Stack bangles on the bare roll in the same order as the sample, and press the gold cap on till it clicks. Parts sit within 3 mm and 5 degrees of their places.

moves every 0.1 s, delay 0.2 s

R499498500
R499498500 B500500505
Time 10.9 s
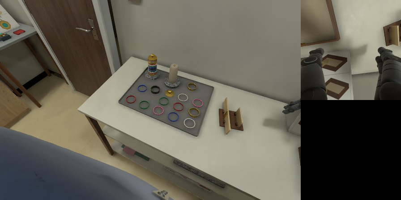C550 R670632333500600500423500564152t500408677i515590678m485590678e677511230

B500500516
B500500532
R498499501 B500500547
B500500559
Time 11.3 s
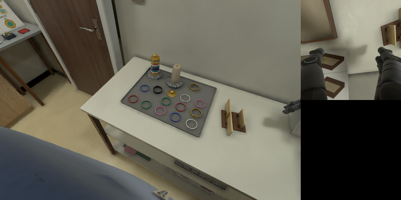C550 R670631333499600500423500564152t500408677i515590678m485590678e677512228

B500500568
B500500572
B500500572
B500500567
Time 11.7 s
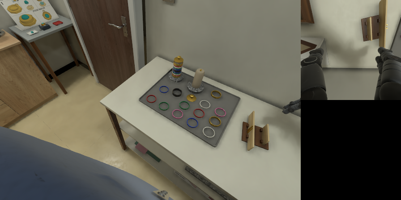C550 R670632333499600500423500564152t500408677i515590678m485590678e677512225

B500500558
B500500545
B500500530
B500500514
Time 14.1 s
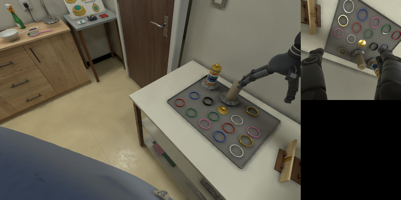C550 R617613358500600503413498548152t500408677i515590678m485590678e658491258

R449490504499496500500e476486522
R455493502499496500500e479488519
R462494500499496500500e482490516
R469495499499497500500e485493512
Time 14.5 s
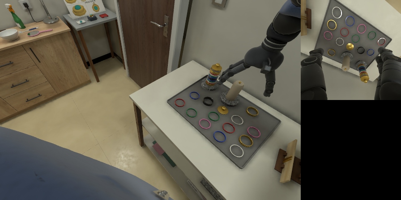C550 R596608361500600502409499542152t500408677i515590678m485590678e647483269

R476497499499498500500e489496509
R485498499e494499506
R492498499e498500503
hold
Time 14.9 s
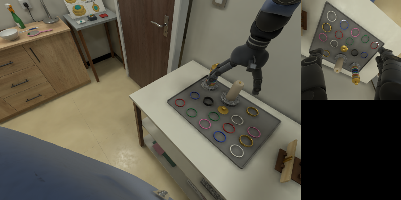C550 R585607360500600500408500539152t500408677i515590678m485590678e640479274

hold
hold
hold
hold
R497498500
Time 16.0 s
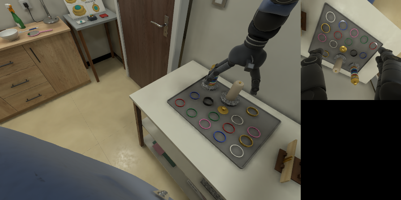C550 R583607360500600500408500539152t500409677i515590678m485590678e639478275

R508513491t500509499i500490499m500490499
R510517489500499500500t500507500i500489500m500489500
R511519487t500506500i500489500m500489500
R512520487500499500500t500506500i500488500m500488500e512511494
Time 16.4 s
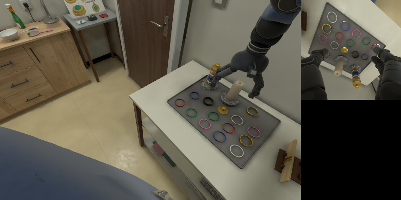C550 R587612357500600500407500538128t500423677i515574678m485574678e642481274

R512520486500498500500t500507500i500489500m500489500
R513521487500498500500t500507500i500489500m500489500
R513521486500498500500t500508500i500488500m500488500
R513521486t500509500i500488500m500488500
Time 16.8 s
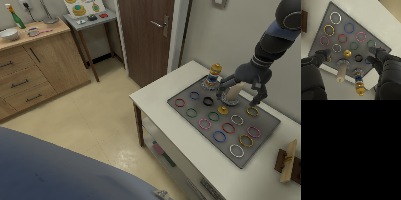C550 R592621352500600500407500536106t500431677i515560678m485560678e647485271

R513520486500498499500t500509500i500490500m500490500
R513520486t500509500i500495500m500495500e511511494
R512521486500498500500t500509500i500497500m500497500e511512493
R512520487500498500500t500509500
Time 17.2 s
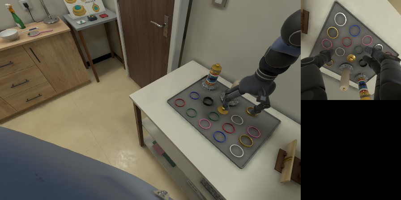C550 R598630346500600500406500533082t500442677i515547678m485547678e653491268

R513521486500498500500t500501500i500497500m500497500
R513520487t500507499i500492499m500492499
R513521486500498500500t500501500i500499500m500499500
R513521486500498499500t500509499i500496499m500496499e510513493
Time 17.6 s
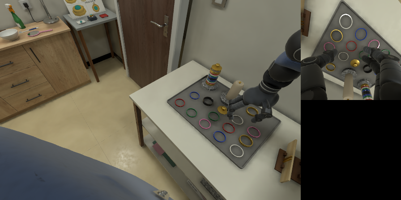C550 R604639340499600500405500531072t500449677i515544678m485544678e657495265

R513521486500498499500t500501500i500504500m500504500e510512493
R513520486e512515491
R513520486500499500500e517525487
R512520487500498500500e520533485
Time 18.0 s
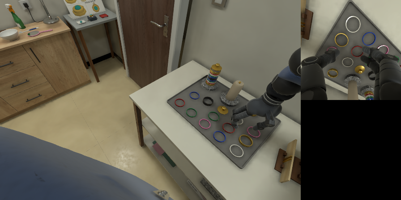C550 R610649335500600500404500528064t500455676i515542678m485542678e661501262

R512520487e518529485
R511517489
R509514490
R505510493500499499500
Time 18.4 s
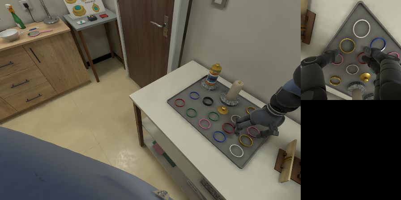C550 R616657329499600500404499526068t500454677i515544678m485544678e668511256

R503507495
hold
R500500499
hold
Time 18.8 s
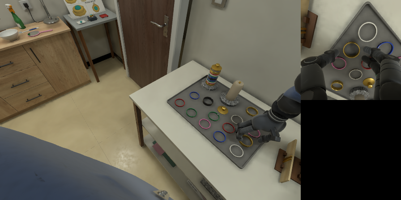C550 R618662327500600500403500526068t500454677i515544678m485544678e670515254

hold
R499506501
R498513502e505519501
R498515501t500504500i500497500m500497500
R499511500t500503500
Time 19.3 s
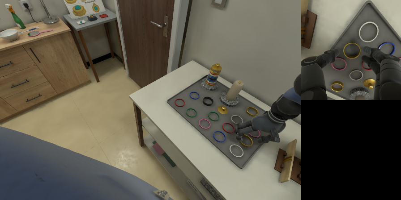C550 R619664327500600500403500526068t500454677i515544678m485544678e671516254

R499506500501500500500t500503500
R498505499t500508499i500494500m500494500
Rt500503500i500498500m500498500
Rt500499500i500500501m500500501
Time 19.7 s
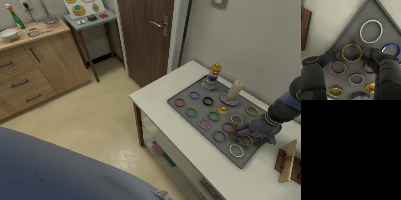C550 R618668327500600500403500525062t500457677i515542678m485542678e672521255

Ri500502500m500501500
Rm500501500
Rm500501500
R499501501e503508498
R499503500e503513499
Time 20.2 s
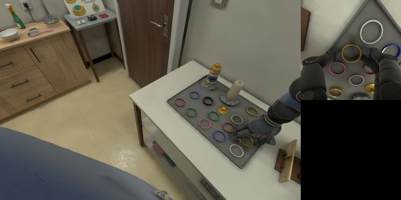C550 R618669327500600500403500525060t500458676i515540678m485540678e672522254

R499503500e504511497
hold
Rm500501500
hold
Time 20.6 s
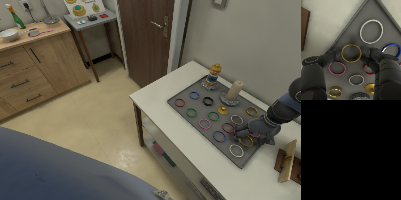C550 R619669327500600501403499526060t500458676i515541678m485541678e673525254

hold
R499502500t500503500i500498500m500497500
R499501500t500507499i500495500m500495500
Rt500511498i500491499m500491499
R498500499t500514497i500489498m500489498
R498499499t500511498m500489498
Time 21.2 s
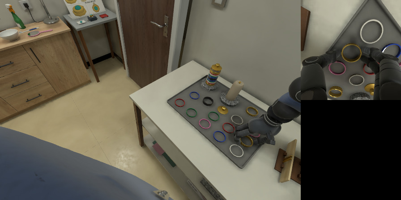C550 R619669327500600500403500526057t500460676i515540678m485540678e673525254

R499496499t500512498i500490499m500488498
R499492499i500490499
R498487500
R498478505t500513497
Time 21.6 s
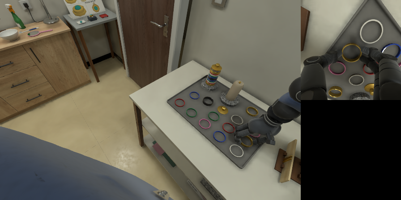C550 R618669327500600500403500526052t500463676i515537677m485537677e673525253

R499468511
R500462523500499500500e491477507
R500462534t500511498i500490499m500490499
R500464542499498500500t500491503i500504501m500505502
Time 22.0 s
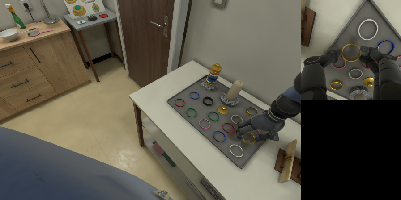C550 R618661329500600501403500525042t500468675i515533677m485533677e672520252

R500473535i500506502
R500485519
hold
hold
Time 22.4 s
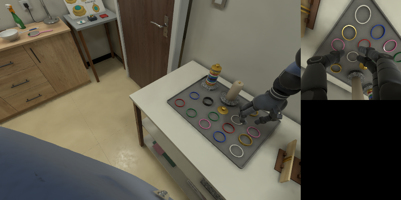C550 R619647344499600500403499523039t500468676i515531677m485530677e667512259

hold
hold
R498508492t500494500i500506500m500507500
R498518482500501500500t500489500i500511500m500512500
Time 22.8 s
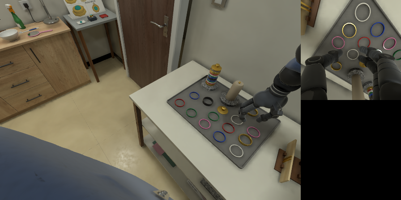C550 R619646345499600500403499523045t500465676i515533678m485533678e666511260

R498529470i500510500
R498533466500502499500e513521486
R497530469e511519488
R497521477e508516491
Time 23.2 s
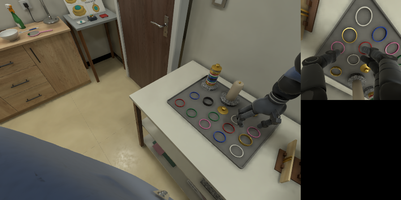C550 R619653338499600500403500524063t500456676i515542678m485542678e670516257

R498511488e506509493
hold
hold
hold
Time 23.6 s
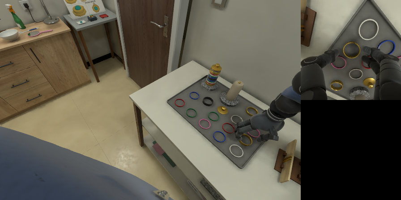C550 R618663328500600500403500525067t500454676i515544678m485544678e672522253

R499506500
R499513501i500499500
R498514501t500504500i500497500m500497500
R499509500t500503500
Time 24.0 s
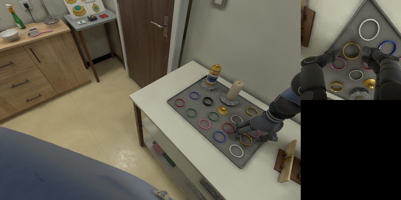C550 R619666328500600500403500525067t500454676i515544678m485544678e673522254

R499506499m500498500
R499503499t500507499i500494499m500494500
Rt500502500i500498500m500499500
R499501500t500506499i500494499m500495499
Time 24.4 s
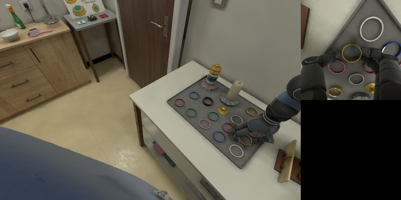C550 R618670329500600500403500525061t500457676i515541678m485542678e673526255

Rt500503500i500497500m500496500
Rt500504501i500496501
Rt500501500i500499500m500499500
Rt500506499i500495500m500495500
Rt500512497i500491498m500491498
Rt500513497i500490498m500490498
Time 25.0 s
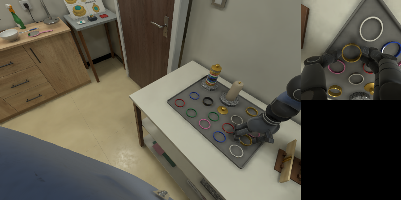C550 R619670329500600500403500525054t500462677i515538678m485539678e673526255

Rt500513497i500488498m500488498
R499499499
R499497499
R499493500t500513497
R499487501
R499477504e499486496
R499468510e497479497
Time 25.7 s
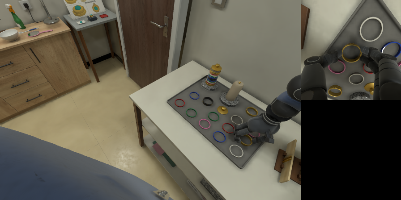C550 R618669329500600500403500525051t500463676i515537678m485538678e673526255

R499462522500499500500e492477505
R499462533e488480514
R500465540500498500500e486481518
R500468543500498500500e484485522
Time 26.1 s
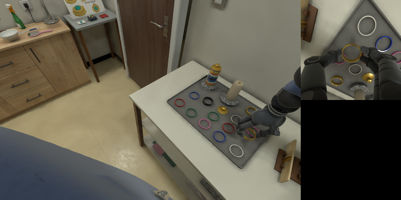C550 R619657333500600500403500525051t500463676i515537678m485538678e671518255

R501469545500498500500e483486523
R500471546500498500500e481488526
R500473546500498500500e480490527
R500474547501498500500e478491529
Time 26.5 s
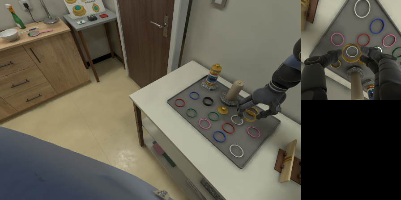C550 R619644351499600500403500522051t500463676i515537678m485538678e664510263

R501477549501498500500
R501480549501498499500
R501484549
R500487547500499499500
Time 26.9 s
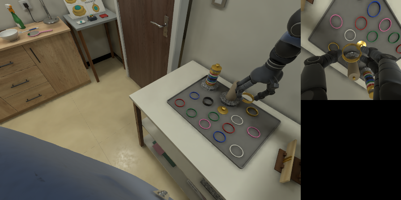C550 R620633370499600500402499519051t500463676i515537678m485538678e655505275

R500494539500499500500
R499499528
R500500514
hold
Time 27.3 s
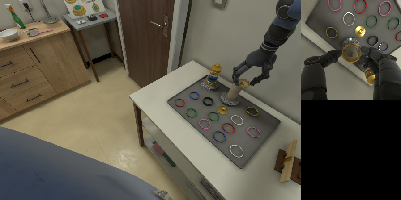C550 R621629389499600499402499518051t500463676i515537678m485538678e644506288

hold
R498499499501500499500
R498499500
hold
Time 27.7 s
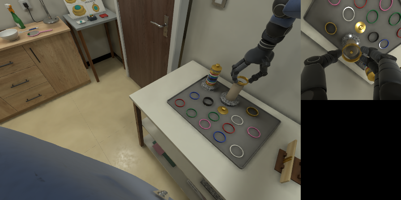C550 R621629393499600500402499517051t500463676i515537678m485538678e642507291

hold
R499500502
R500502504
R499504504
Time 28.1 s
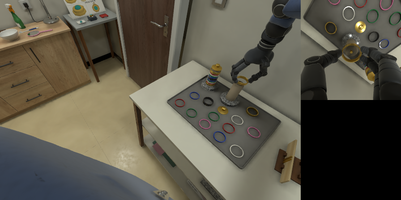C550 R621629393499600500402499517051t500463676i515537678m485538678e642507290

R499506502e498505504
R498510500e499507504
R498513499e500510504
R499520499
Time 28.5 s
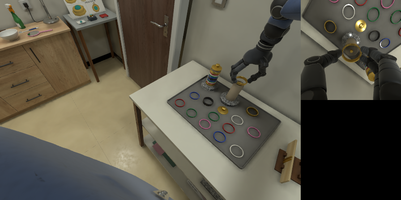C550 R621631394499600500402499517051t500463676i515537678m485538678e641508292

R499527500
R499537500
R499545499
R499545499e501530509
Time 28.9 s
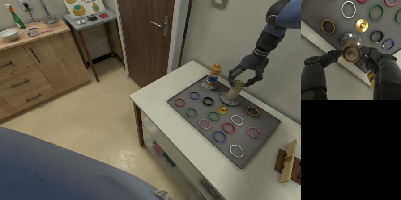C550 R621639395499600500402499517051t500463676i515537678m485538678e642513294

R498539500t500510498i500492499m500492499
R498528500t500503500i500497500m500497500
R498519499t500499500i500501500m500501500
R499508499t500498500i500502500m500502500
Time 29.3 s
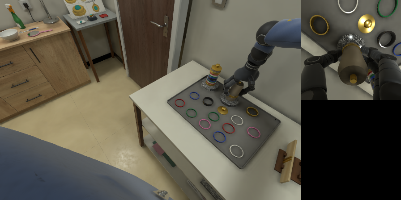C550 R621658394499600500402499517051t500463676i515537678m485538678e642525297

Rt500497500i500503500m500503500
Rt500496500i500504500m500504500
Rt500494500i500505500m500505500
Rm500503500
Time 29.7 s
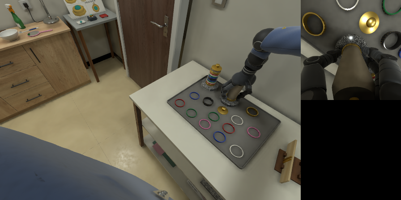C550 R621663394499600500402499517056t500460676i515539678m485540678e643528297

hold
hold
R498498500t500499500i500501500
R498491500
R499482500
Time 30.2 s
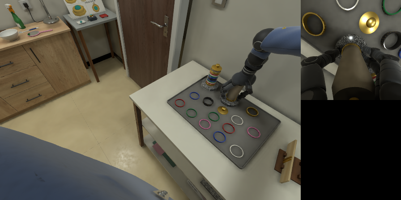C550 R621663394499600500402499517066t500455676i515544678m485544678e643528297

R499475500
R498475500
R498483500
Re497498502
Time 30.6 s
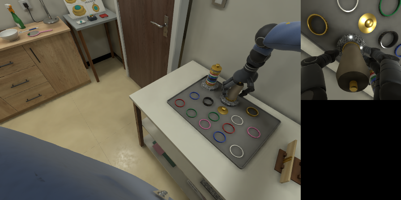C550 R621657394499600500402499517067t500454676i515544678m485544678e643525296

hold
R499499500
Rm500501500
Rt500493502i500507502m500507502
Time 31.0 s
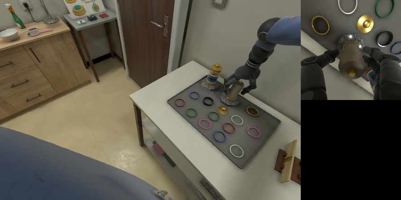C550 R621653395499600500402499517067t500454676i515544678m485544678e643522296

Rt500478505i500521504m500521504
Rt500462502i500536502m500536502
Rt500466499i500536498m500536498
Rt500477496i500521497m500521497
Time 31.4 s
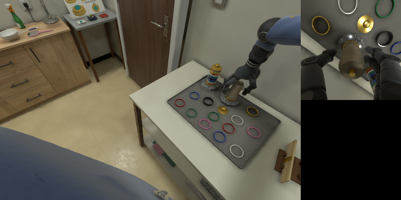C550 R621653394499600500402499517096t500439680i515558682m485558681e643522296

Rt500489497i500512497m500512497
hold
hold
R498493496t500504500i500497500m500496500
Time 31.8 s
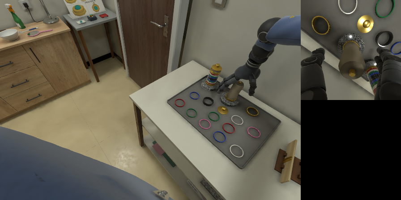C550 R621653394499600500402499517152t500409677i515588679m485588679e643522296

R497488492t500512500i500489500m500489500
R495489483i500489500m500489500
R491494476t500509499i500490499m500490499
R480499476t500507499i500490499m500490499e508498491
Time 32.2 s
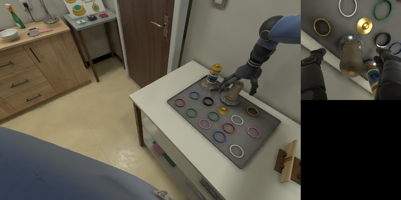C550 R621651392499600500402499517142t500417678i515582679m485581679e644520294

R469503482t500507500i500490500m500489500e501500499
R459505489t500506500i500489500m500488500e494504508
R455506494t500507500i500488500m500488500e491507512
R454506497t500507500i500489500m500488500e488508515
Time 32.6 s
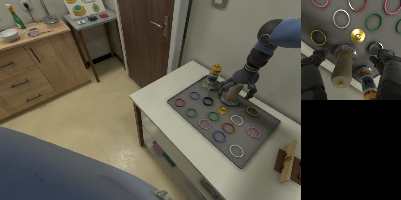C550 R612651384500600501402500518120t500426677i515569678m485568678e647518290

R455507499t500508500i500488500m500488500e485507517
R455507500t500508500i500488500m500488500
R454507501t500509499i500488497m500488495
R454507503t500509499i500488491m500488489
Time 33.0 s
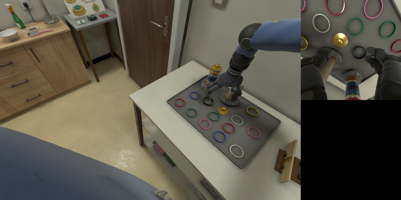C550 R593654382500600500402500518096t500435677i515555678m485553678e642520296

R454507504t500510500i500491490m500494493
R455507504t500510500m500496492
R455507504t500512493i500497495e476509521
R455509504t500512488e473509522
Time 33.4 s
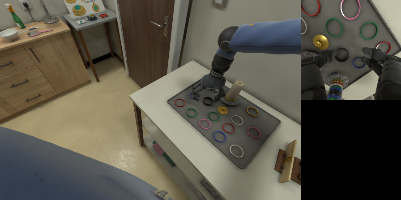C550 R575657384500600500402500517071t500447676i515540669m485540669e635523304

R455509505t500506497i500498497m500498498
R457509506t500503504i500496498m500496499
R461508506t500499500i500501500m500500501
R470509504t500503495i500501500m500500501
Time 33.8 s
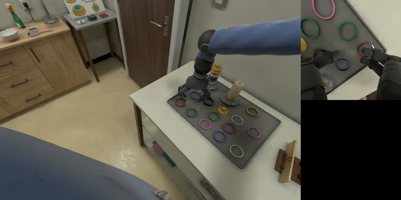C550 R557662385500600500402500517055t500459669i515537665m485537665e624527312

R479508502t500504496i500499500m500498500
R490504501t500501495i500501500m500501500
hold
Rm500502500
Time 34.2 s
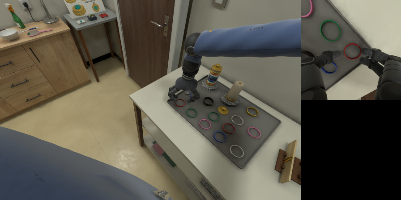C550 R546665387500600500402500517051t500462667i515536665m485536665e616531318

hold
hold
hold
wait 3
R499502501
